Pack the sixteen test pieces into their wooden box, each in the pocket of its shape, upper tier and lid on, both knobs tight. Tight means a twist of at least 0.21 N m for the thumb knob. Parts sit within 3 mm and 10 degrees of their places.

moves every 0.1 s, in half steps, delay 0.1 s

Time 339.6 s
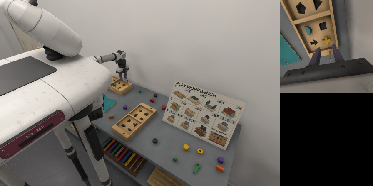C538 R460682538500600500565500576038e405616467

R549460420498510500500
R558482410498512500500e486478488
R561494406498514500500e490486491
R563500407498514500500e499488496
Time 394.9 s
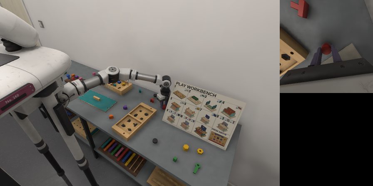C538 R541700465501600500589499545030e451627467

R479406519500494502500
R462406536500488500500
R441416553500482500500
R423434565500478502500
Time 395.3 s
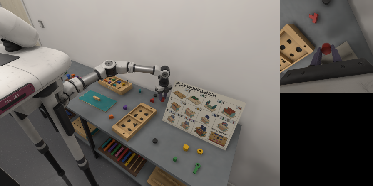C538 R537683469501600500587499549030e446619471

R414460571498476501500
R413482575498476500500
R412494577500476500500
R413498575500476502500
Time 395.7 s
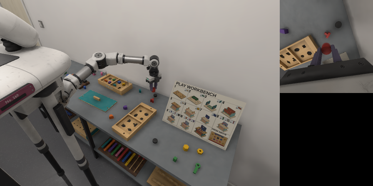C538 R519673485501600500578499563030e428611483

R413500575500476502500
R413502575500476502500
R412502577500476500500
R413500575500476500500
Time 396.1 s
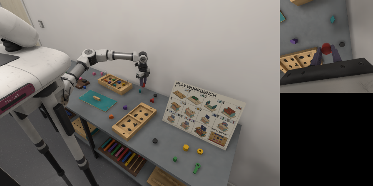C538 R500673501500600500565500576030e410608490

R413498575500476500500
R413500575500476502500
R413500575500476502500e434502506
R413500575500476500500e437504504
